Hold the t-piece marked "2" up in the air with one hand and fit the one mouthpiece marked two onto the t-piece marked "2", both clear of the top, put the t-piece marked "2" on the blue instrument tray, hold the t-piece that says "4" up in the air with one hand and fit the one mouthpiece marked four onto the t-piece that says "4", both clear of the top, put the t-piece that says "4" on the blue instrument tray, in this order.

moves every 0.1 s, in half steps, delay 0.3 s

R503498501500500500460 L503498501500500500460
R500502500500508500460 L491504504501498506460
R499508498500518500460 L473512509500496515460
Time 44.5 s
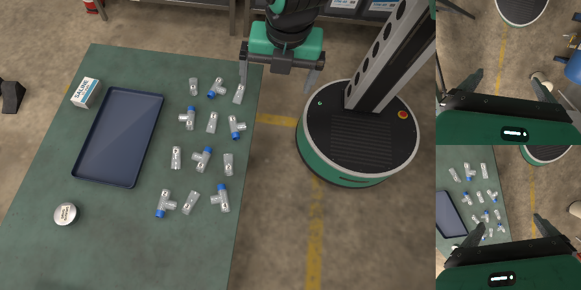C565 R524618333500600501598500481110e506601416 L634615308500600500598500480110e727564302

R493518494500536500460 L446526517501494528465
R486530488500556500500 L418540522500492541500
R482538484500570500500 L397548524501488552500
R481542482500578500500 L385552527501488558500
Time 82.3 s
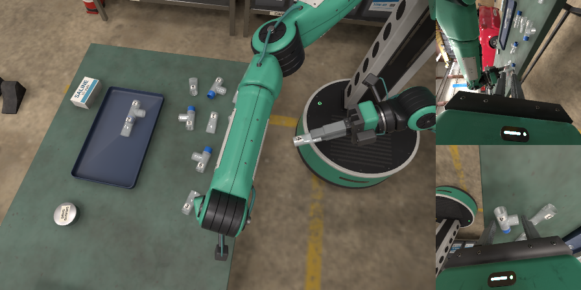C565 R495683295493593537402500482058e530621362 L549649322406533488533594504012e691652325

R503496503500500500460
R503496503500500500460
R503496503500500500460
R503496503500500500490
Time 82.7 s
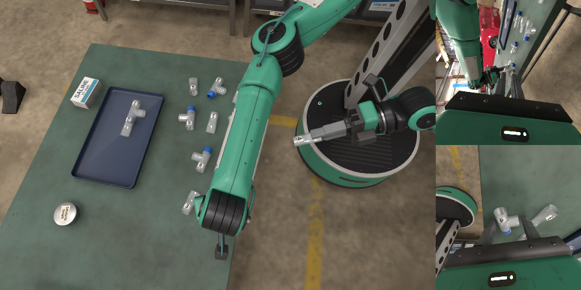C565 R495683295494593537402500482052e530621362 L549649322406533488533594504012e691652325

R503494501500500500490
R501484502500500500490
R504470505500502500500
R509454511502508499500
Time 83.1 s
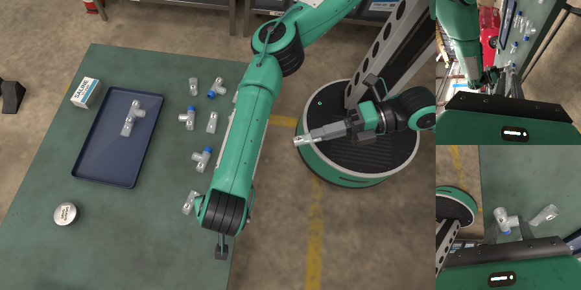C565 R495682295494593537402501482044e530621362 L549649322406533488533594504012e691652325

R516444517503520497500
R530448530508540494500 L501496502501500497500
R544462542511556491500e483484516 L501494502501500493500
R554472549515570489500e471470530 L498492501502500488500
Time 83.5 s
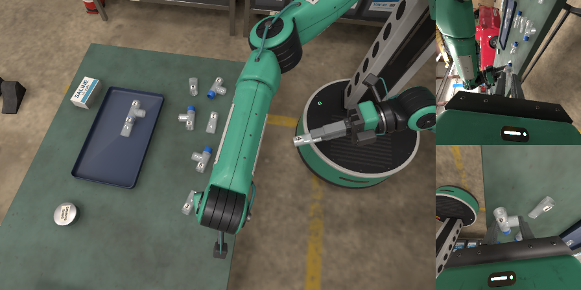C565 R496674296497592538401501489044e527618364 L549649322406533488533594504012e691652325

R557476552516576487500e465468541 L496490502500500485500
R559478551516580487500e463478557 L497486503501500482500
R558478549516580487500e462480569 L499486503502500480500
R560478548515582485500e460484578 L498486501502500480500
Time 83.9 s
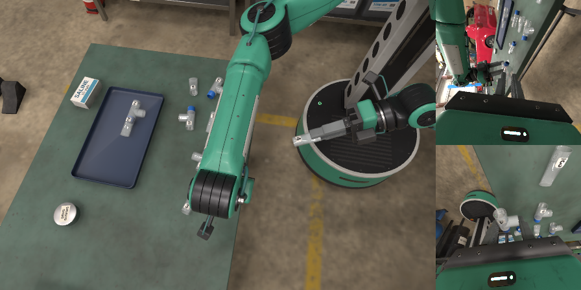C565 R507668306523588542408506538044e521613372 L548648321409541488540591505012e689647323

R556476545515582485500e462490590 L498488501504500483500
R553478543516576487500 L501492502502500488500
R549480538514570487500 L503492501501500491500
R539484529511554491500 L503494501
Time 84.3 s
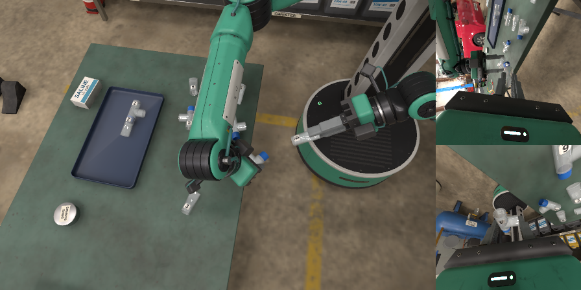C565 R519663316553580528447506585044e511609391 L547646322416553489553585507012e684638320

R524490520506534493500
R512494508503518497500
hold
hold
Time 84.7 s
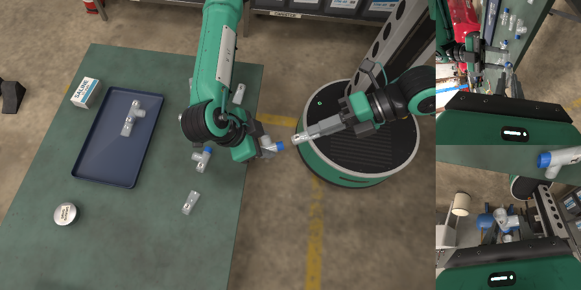C565 R527660322566575510485500599044e507607408 L547645322418557490556582507012e682636320

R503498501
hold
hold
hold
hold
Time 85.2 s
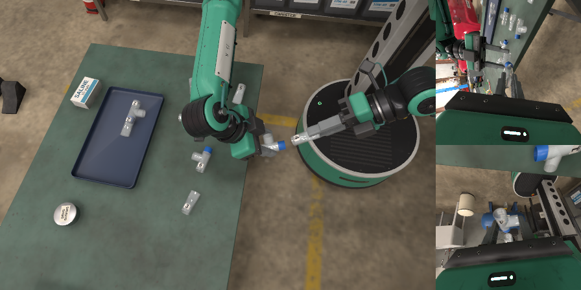C565 R527660322566574508488500599044e507607409 L547645322418557490556582507012e682636320

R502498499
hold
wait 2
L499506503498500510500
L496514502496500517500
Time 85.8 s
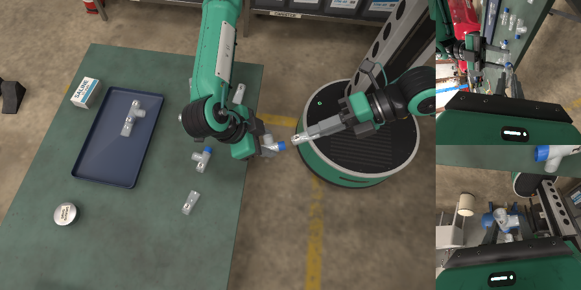C565 R527660322566575509488500599044e507607408 L547645322418557490556582507012e682636320

L496518502498500520500
L494516502497500519500
L490510502498500512500
L487504499500498504500
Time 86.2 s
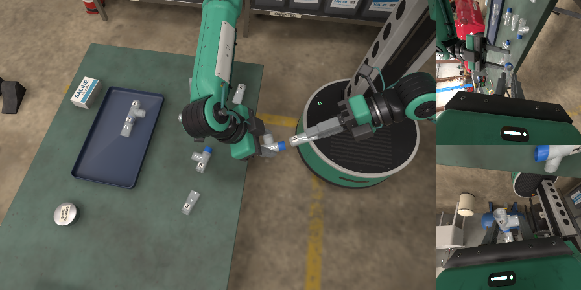C565 R527660322566575508488500599044e507607408 L546648321413548489548588506012e685642322

L489500500
L494500501
L498502501
L501504502
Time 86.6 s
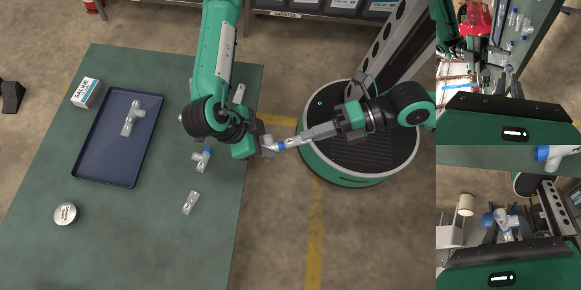C565 R527660322566575508488500599044e507607408 L543650321411543488543590506012e684644324

L501510502
L501512502499500503500
L501512502497500514500
L502512504496502526500
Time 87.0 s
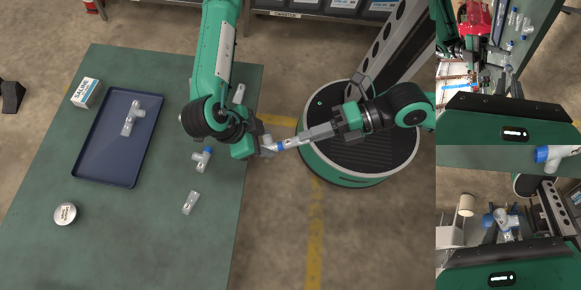C565 R526661322566575508488500599044e507607408 L543651321411543488543590506012e683645324

L502512504497502529500
L500508504497500528500
L495504504498500516500
L493500503
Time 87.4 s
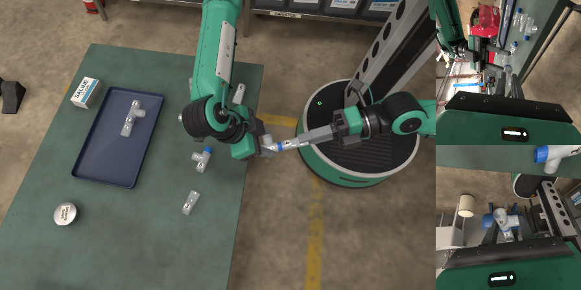C565 R527661322565575509488499599044e507607408 L542654321404527487526596503012e687654329

L494498502
hold
L499498503
hold
